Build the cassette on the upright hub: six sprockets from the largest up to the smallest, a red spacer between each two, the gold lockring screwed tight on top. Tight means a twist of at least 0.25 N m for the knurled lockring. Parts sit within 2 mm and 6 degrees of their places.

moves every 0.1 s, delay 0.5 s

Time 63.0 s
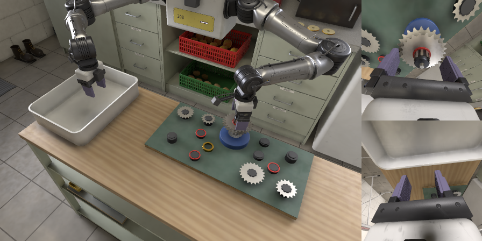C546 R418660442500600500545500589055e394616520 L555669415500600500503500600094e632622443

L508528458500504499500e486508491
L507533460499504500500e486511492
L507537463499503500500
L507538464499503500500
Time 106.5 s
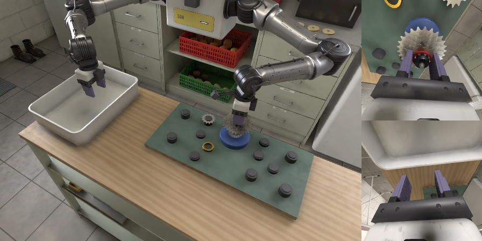C546 R418660442500600500545500589055e394616520 L555672415500600500535500594040e631623443

L500498500
L500496500
L500492500
L498488502500498500500
L490484509500493500500
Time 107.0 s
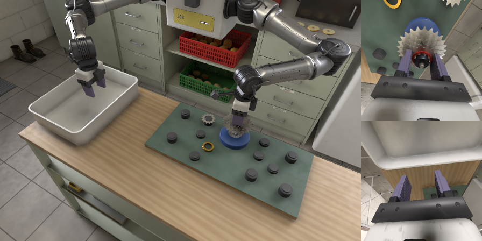C546 R418660442500600500545500589055e394616520 L555672415500600500535500594053e631623443

L480482518500488500500
L470487526500488500500
L465495530500489500500
L465506531500487500500
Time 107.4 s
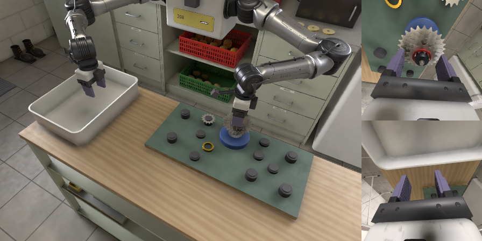C546 R418660442500600500545500589055e394616520 L554669416500600500534500594072e631622443

L467516529501485500500e471516486
L473528524501484500500
L480537518500485501500
L488543512500487501500
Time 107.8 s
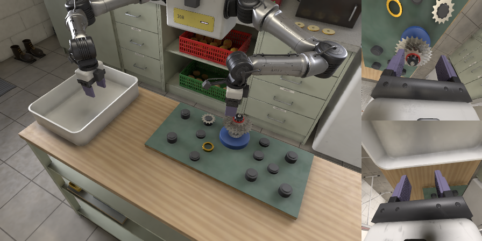C546 R418660442500600500545500589055e394616520 L543664425500600499519500598072e624625438

L493542507500489500500
L497533503500492500500
L499522500500495500500
L500511499
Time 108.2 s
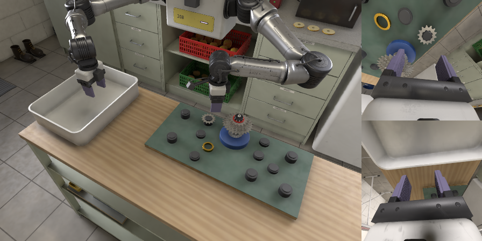C546 R418659442500600500545500589055e394616520 L532674435500600500496500600072e613633434

hold
hold
hold
L500506500
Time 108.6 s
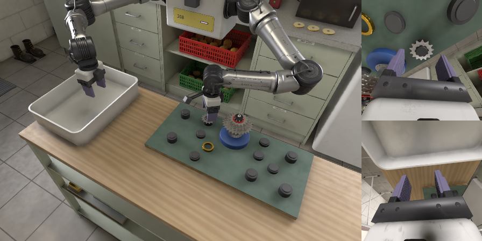C546 R418660442500600500545500589055e394616520 L530689437500600500484500599072e612640436

L501512501
L500514501
L500511501
L500507500
hold
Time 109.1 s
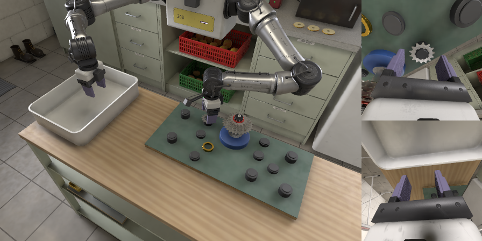C546 R418660442500600500545500589055e394616520 L530690437500600500483500599072e612641436

hold
hold
L500500500500500500475
hold
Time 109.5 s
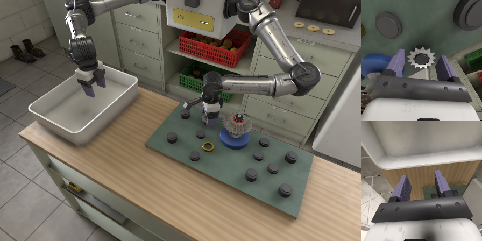C546 R418660442500600500545500589055e394616520 L530695437500600500484500599072e612643437

hold
hold
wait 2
L500496500
L500491500
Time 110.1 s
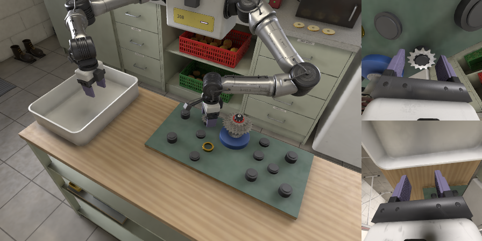C546 R418660442500600500545500589055e394616520 L530695437500600500484500599062e612643437

L500480499500498500500
L501466499500495500500
L503455497500493500500
L506450494500491500500
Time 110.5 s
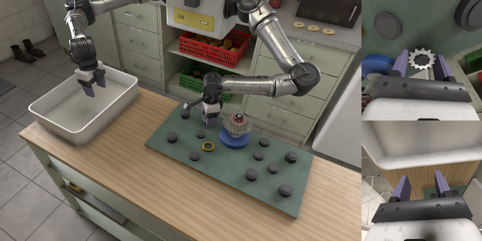C546 R418660442500600500545500589055e394616520 L530695437500600500484500599058e612643437

L511451489500489500500
L518455484500488500500e516473500
L527465477500487500500
L534479471501487500500
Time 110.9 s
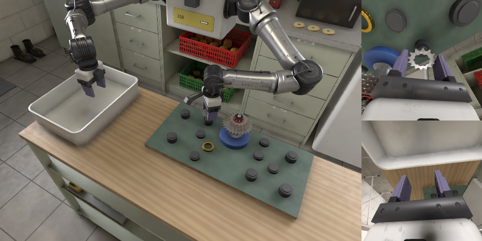C546 R418660442500600500545500589055e394616520 L531682437500600500478500597058e612638435

L538494467501488500500
L538505467500490499500
L531511473499491499500
L519514483499492500500
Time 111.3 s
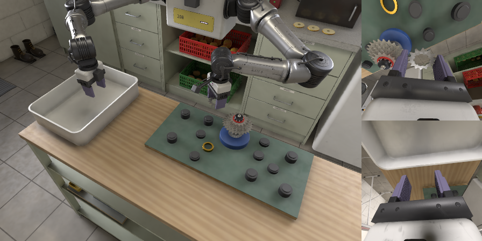C546 R418660442500600500545500589055e394616520 L538663430500600499461500592058e619628436

L509513492500494500500
hold
L500502499
hold
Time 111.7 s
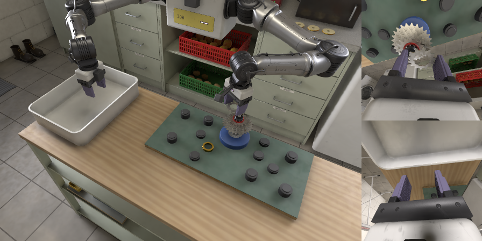C546 R418660442500600500545500589055e394616520 L553664417500600500447500585058e630623442

hold
L500505501
L500509501
L500510501
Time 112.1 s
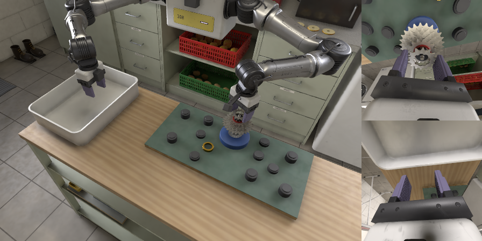C546 R418660442500600500545500589055e394616520 L555667415500600500443500582058e632623444

L500508500
L500507500
L500506500
L500504500
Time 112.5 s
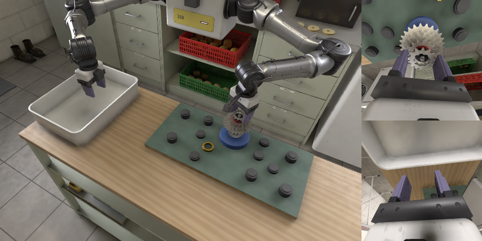C546 R418660442500600500545500589055e394616520 L555669415500600500443500582058e632624444

hold
hold
hold
L500500500500500500510
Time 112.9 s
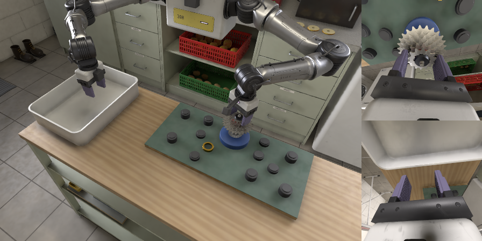C546 R418660442500600500545500589055e394616520 L555672415500600500443500582058e632624444

hold
hold
hold
hold
hold
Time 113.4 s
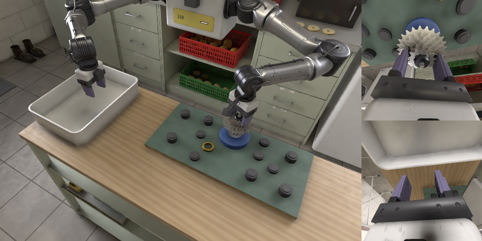C546 R418660442500600500545500589055e394616520 L555672415500600500443500582058e632625444

L500497500
L500491500
L493485497499497500500
L481482491500492500500
L468484485500490500500
L460491481500490500500e461509476
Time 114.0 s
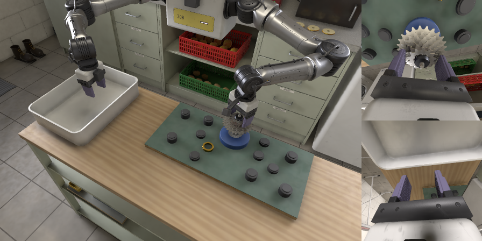C546 R418660442500600500545500589055e394616520 L555672415500600500443500582068e632625444

L458503481500489500500
L460516482500487500500
L467530486500486500500
L476540490499487500500
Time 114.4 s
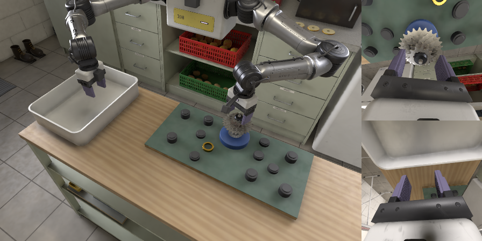C546 R418660442500600500545500589055e394616520 L550666413500600500437500578068e625626439

L486546494499489500500
L493547496499491500500
L497542498500492500500
L498530499500495501500
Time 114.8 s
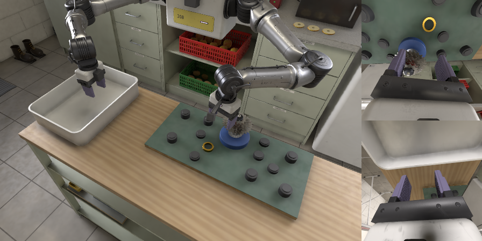C546 R418660442500600500545500589055e394616520 L533669405500600501425500566068e608632431

L500517500499497501500
L501507500499499500500
hold
hold
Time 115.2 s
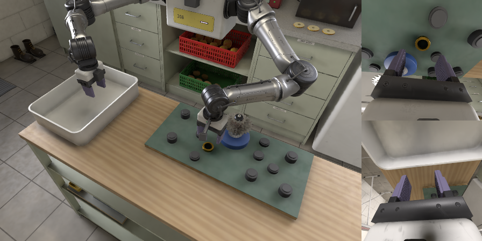C546 R418660442500600500545500589055e394616520 L527688403501600500416501554068e603641432

L500506500500500500487
L500512501
L500514501
L500512501
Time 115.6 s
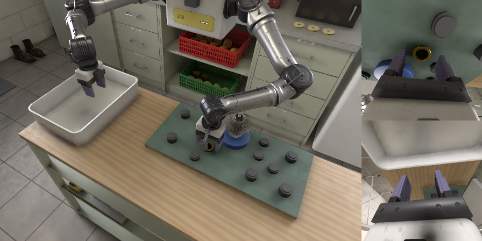C546 R418660442500600500545500589055e394616520 L527694403500600500414500550068e603643433

hold
L500502500
hold
hold
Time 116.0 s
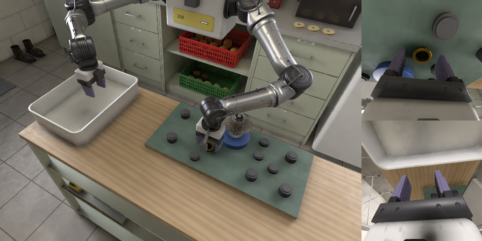C546 R418660442500600500545500589055e394616520 L527697403500600500414500550061e603644433

hold
hold
L500500500500500500475
hold
hold
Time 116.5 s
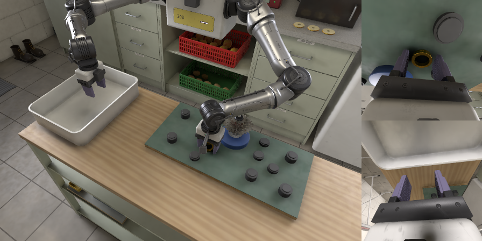C546 R418660442500600500545500589055e394616520 L527699403500600500414500550055e602645434

hold
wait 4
L500497500
L500491500
L500482500500495500500e502491497
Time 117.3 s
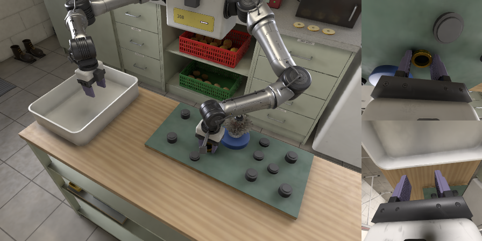C546 R418660442500600500545500589055e394616520 L527699403500600500414500550043e602645434

L500473500500485500500e503488496
L500465500500477500500
L501461500500474500500
L503462501500474500500
L505465502501474500500
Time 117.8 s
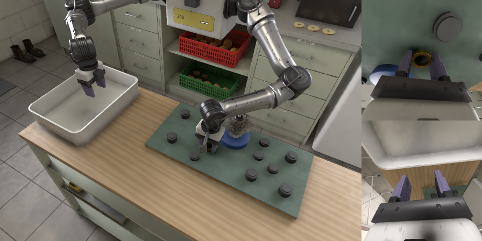C546 R418660442500600500545500589055e394616520 L527697403500600500413500550043e603643433

L507469503501474500500
L508472503500474500500
L510475504500474500500
L511479505500475500500
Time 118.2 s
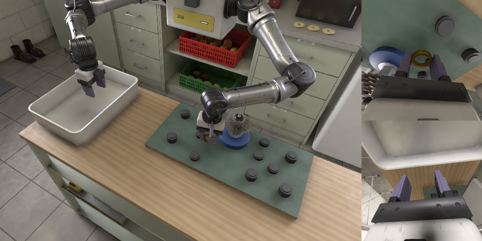C546 R418660442500600500545500589055e394616520 L527682403500600499402500519043e604638432

L513483506500474500500
L514487507500474500500
L516490508500474500500
L518494508500474500500e518492507
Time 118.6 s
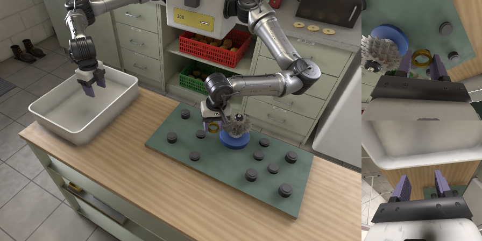C546 R418660442500600500545500589055e394616520 L530669404500600500402500482043e607635432

L522497509501475500500
L528500512501478500500
L531502513500478500500
L529505513500476500500
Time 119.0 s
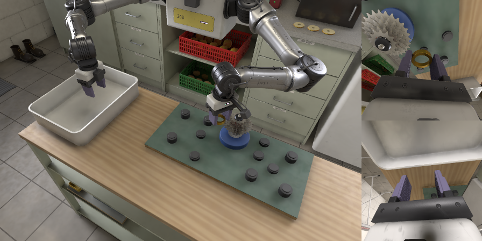C546 R418660442500600500545500589055e394616520 L537662407500600499418500443043e613633434

L523507510500475500500
L514509506500476500500
L507508503500482500500
hold
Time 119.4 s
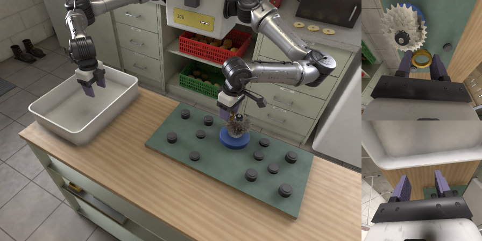C546 R418660442500600500545500589055e394616520 L546662411500600500439500421043e624629439

hold
hold
L500505500
L500510501
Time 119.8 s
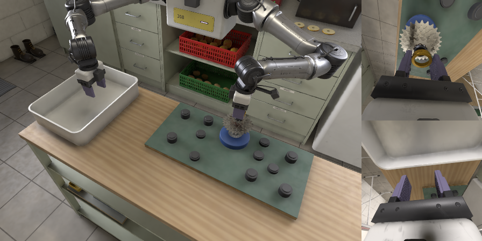C546 R418660442500600500545500589055e394616520 L554665415500600500470500405043e631627444

L500511501
L499508500
hold
hold
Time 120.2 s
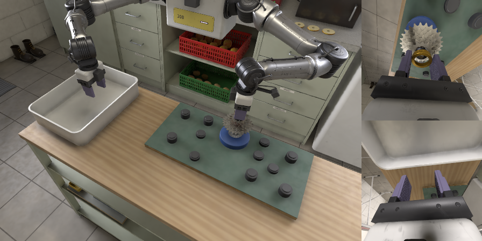C546 R418660442500600500545500589055e394616520 L555666415500600500473500404043e631627444

hold
L500502500500523500500
L500502500500546500500
L500502500500557500500
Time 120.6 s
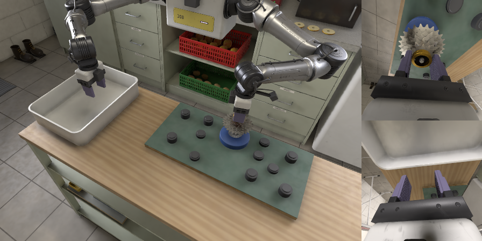C546 R418660442500600500545500589055e394616520 L555669415500600500473500404043e631628444

L500502500500559500500
L500502500500559500500
L500502500500559500500e500496499
L500502500500559500500
L500502500500559500500
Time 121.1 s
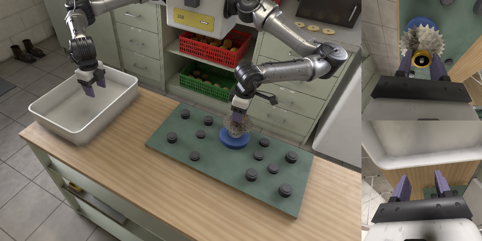C546 R418660442500600500545500589055e394616520 L555669415500600500437500423043e631628444

L500502500500559500500
L500502500500559500500
L500502500500559500500
L500502500500559500500
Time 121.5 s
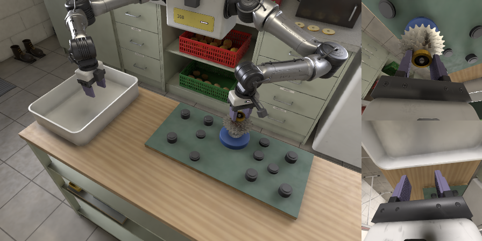C546 R418660442500600500545500589055e394616520 L555669415500600500400500496043e631626444

L499502500500559500500
L499502500500560500500
L499502500500559500500e500496499
L499502500500559500500
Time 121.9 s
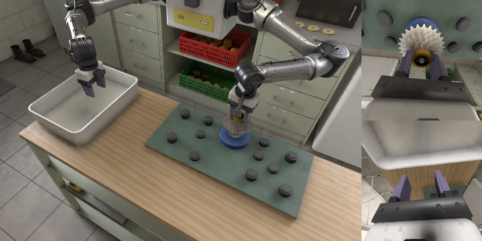C546 R418660442500600500545500589055e394616520 L555669415500600500430500572043e631626444

L499502500500559500500
L499502500500559500500
L499502500500559500500
L499502500500559500500
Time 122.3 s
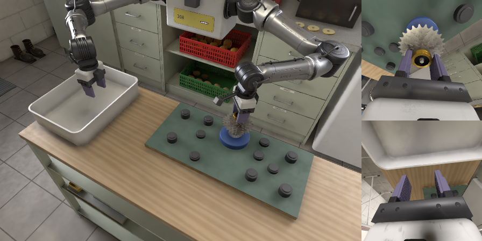C546 R418660442500600500545500589055e394616520 L555669415500600500508500600043e631625444

L499502500500559500500
L499502500500559500500
L499502500500560500500
L499502500500559500500
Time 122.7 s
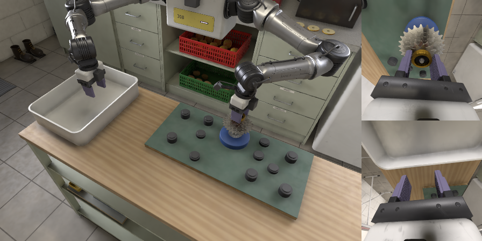C546 R418660442500600500545500589055e394616520 L555669415500600500579500561043e631624444

L499502500500559500500
L499502500500555500500e500496499
L499502500500536500500
hold
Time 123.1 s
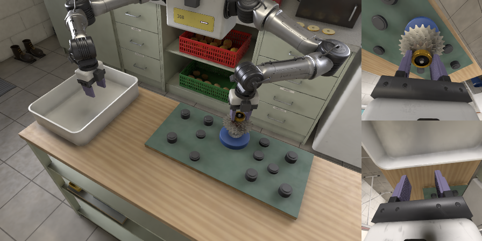C546 R418660442500600500545500589055e394616520 L555669415500600500598500481043e631624444

L500502500500503500500
hold
hold
L500500500
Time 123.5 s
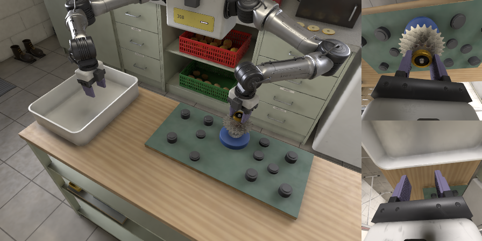C546 R418660442500600500545500589055e394616520 L555669415500600500556500417043e631623443

hold
hold
hold
L500500500500500500510
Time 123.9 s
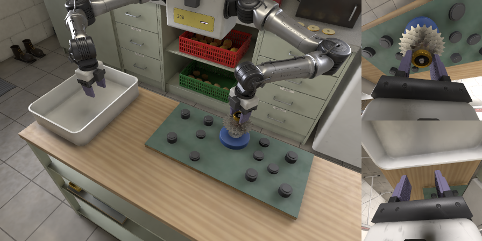C546 R418660442500600500545500589055e394616520 L555669415500600500551500414043e631623443

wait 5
L500500500500498500500
L500500500500481500500
L500501500500458500500
L500501500500445500500
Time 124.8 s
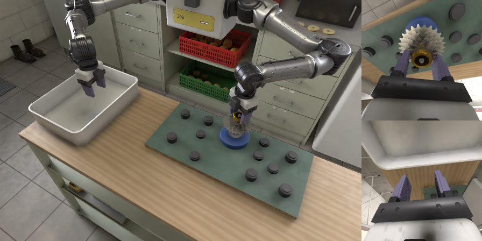C546 R418660442500600500545500589055e394616520 L555669415500600500551500414053e631623443

L500501501500441500500
L500500500500441500500
L500500500500441500500
L500500500500441500500
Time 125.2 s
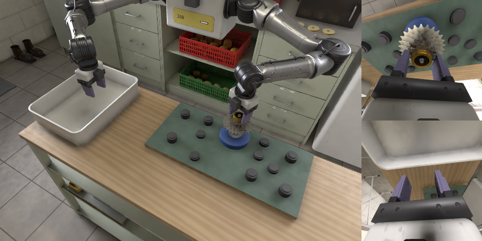C546 R418660442500600500545500589055e394616520 L555669415500600500573500432053e631623443

L499500500500440500500
L499500500500440500500e501499500
L500500500500441500500
L500500500500441500500
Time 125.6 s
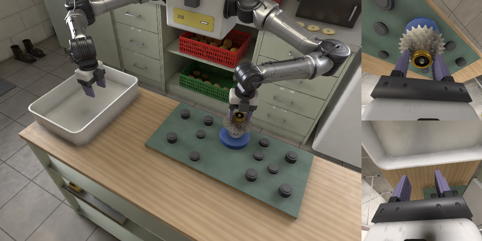C546 R418660442500600500545500589055e394616520 L555670415500600500599500510053e631624444

L500500500500441500500
L500500500500441500500
L500500500500441500500
L500500500500441500500
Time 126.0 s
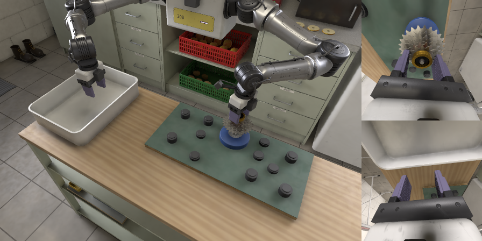C546 R418660442500600500545500589055e394616520 L555669415500600500557500582053e631625444

L500500500500441500500
L500500500500441500500e501499500
L500500500500441500500
L501500500500441500500
